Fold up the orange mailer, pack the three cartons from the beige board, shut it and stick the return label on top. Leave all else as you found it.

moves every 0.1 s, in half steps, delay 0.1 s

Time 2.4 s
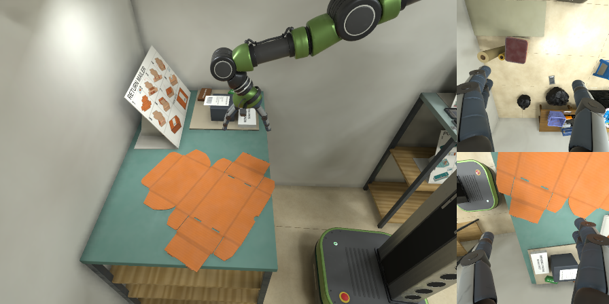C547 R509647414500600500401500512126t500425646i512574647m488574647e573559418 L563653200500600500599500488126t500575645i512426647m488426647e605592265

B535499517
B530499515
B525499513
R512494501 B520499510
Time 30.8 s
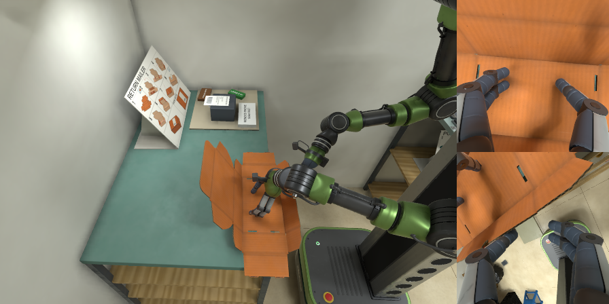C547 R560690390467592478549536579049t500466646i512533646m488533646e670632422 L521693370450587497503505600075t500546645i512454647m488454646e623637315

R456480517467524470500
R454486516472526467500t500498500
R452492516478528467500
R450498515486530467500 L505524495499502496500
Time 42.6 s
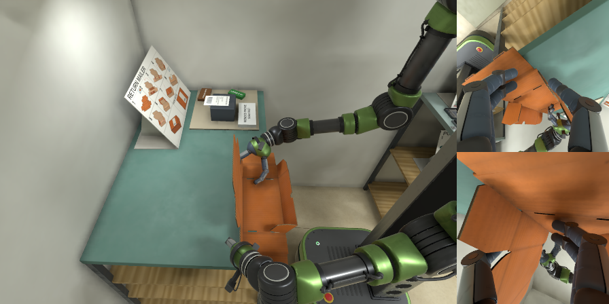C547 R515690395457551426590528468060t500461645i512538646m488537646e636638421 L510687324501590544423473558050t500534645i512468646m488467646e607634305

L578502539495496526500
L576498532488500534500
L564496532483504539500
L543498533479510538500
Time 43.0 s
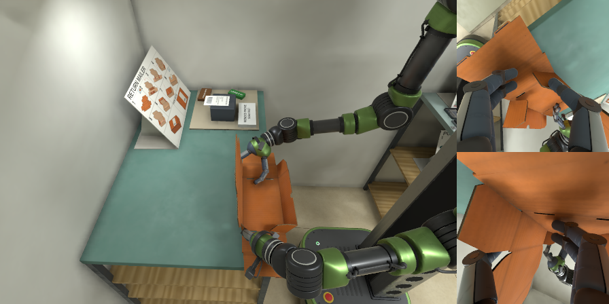C547 R516690395457551426590528467060t500461646i512538646m488537646e636638421 L521687329486591539428464559050t500534645i512468646m488467646e627637310

L527498530476516535500t500500501
L513500529474524532500
L505500526473530530500
L501502525473532528500
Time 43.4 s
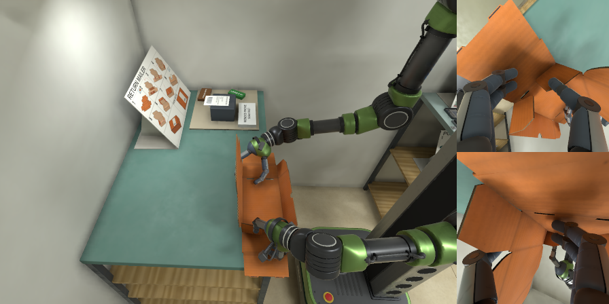C547 R516690395457551426590528467060t500461646i512538646m488537646e636638421 L525687334473592529442460571050t500534646i512468646m488467646e636638311

Ri500521502 L499502525474532526500
L497502526473532523500
L492502527471532523500
L488502528469532520500
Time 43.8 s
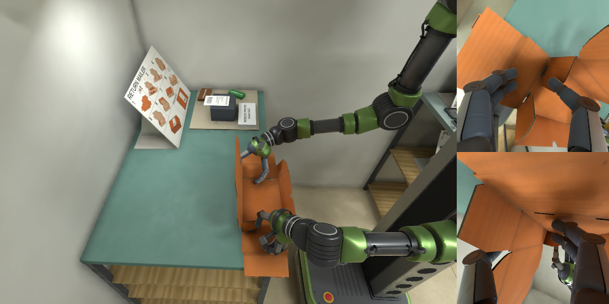C547 R516690395457551426590528468060t500461646i512538647m488537646e636638421 L524687337464591520462466586049t500534646i512468646m488467646e637637310

Rt500500499 L484502529467532520500t500500499
L481504530466532517500
L479504531465530519500t500501499
Ri500521500 L469506535465530519500
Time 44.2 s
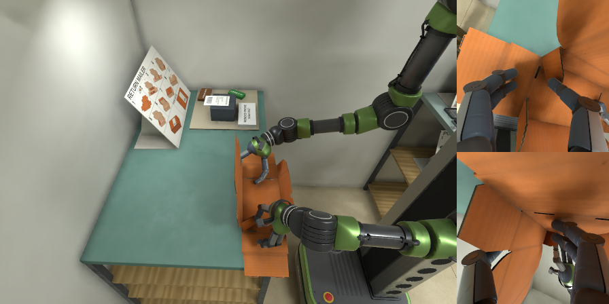C547 R516690395457551426590528468060t500461645i512538647m488537646e636638421 L522687342457590510481480596049t500533645i512468646m488467646e634638310

L462508537466526517500
Ri500522500 L469506529476520512500
L481504517t500502501
L492502506495504503500
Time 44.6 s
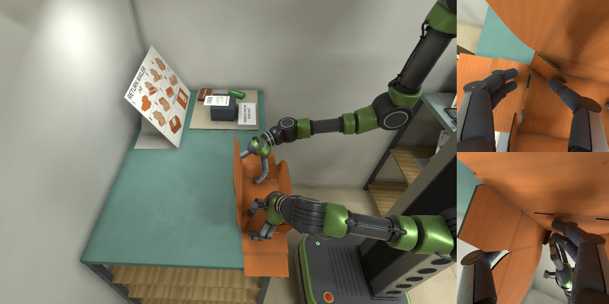C547 R516690395457551426590528468060t500461645i512538647m488537646e636638421 L517688347450587503494493600049t500534645i512468646m488467646e630638311

L498502501
hold
hold
R507526496t500500501 L510498486512492493500
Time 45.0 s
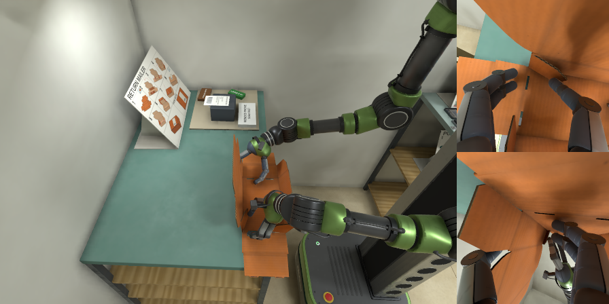C547 R516690395457551426590528468060t500461645i512538647m488537646e636638421 L517688347450586502494494600051t500535646i512468646m488467646e630638311

R509532496 L524494475522482488500
L532478467529478485500t500499500
R509532496t500501500i500522500 L534458468527478487500t500504500i500495500m500496500
Rt500502500 L533432466524482488500t500505500
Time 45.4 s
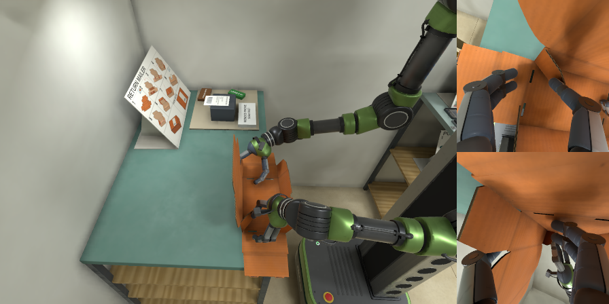C547 R516690395457551425590528467061t500459646i512536646m488537646e636638421 L521685343455589509484482597051t500535646i512467646m488466646e634637310

L534418460522486488500m500496500
Ri500525501 L541430443525484484500t500502500
Rt500502500 L548456424529480479500
L554484411532476476500t500499500
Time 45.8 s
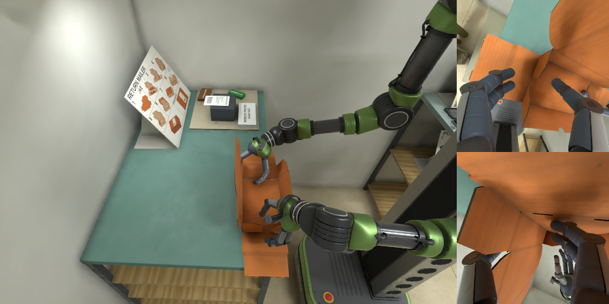C547 R516690395457551425590528467059t500460646i512536646m488537646e636638421 L528674334461590518473470592059t500539646i512463646m488463646e640637311

Ri500526500 L555506409532474474500
Rt500502499i500527500 L552522411532472474500
L551536417533472472500
Ri500528500 L545544421533472472500
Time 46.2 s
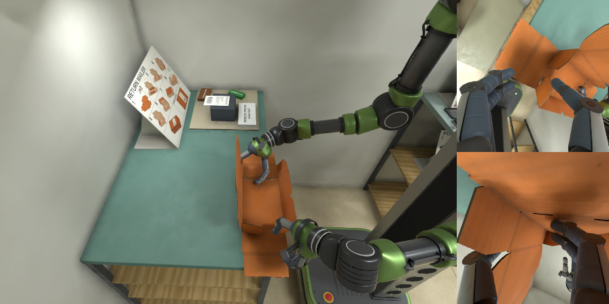C547 R516690395457551425590528467058t500462645i512536646m488537646e636638421 L538676320471591530455459580059t500539646i512463646m488463646e644637314

L542550427535474472500
Ri500529500 L538556432535474472500
Rt500500501 L534558437537476473500
Ri500530500 L533562443537478473500
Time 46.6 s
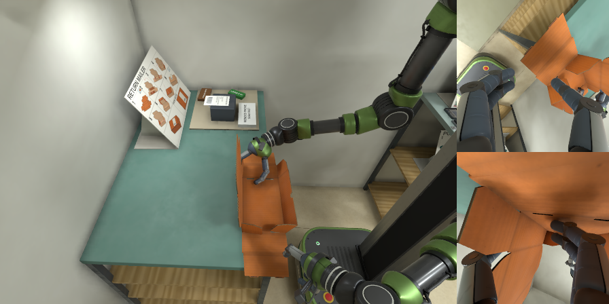C547 R516690395457551425590528467058t500462645i512536646m488537646e636638421 L545684309479587544438453563059t500539646i512463646m488463646e641637316

L529564448538478475500
L522570458536480477500
Rt500500499 L513574468533484478500
L502584484528488483500
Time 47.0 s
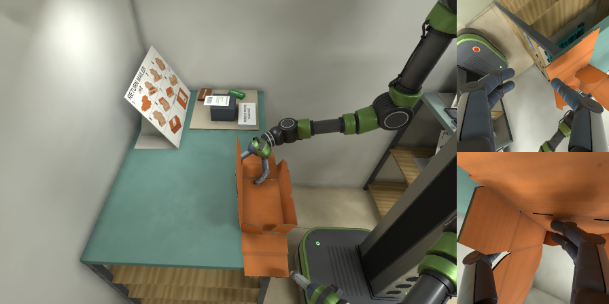C547 R516690395457551425590528467059t500461646i512536646m488537646e636638421 L549694301484579560426450545059t500539646i512463646m488463646e635637313

L492588498522490488500
Ri500531500 L481576522513494491500
L477558537
L480534536
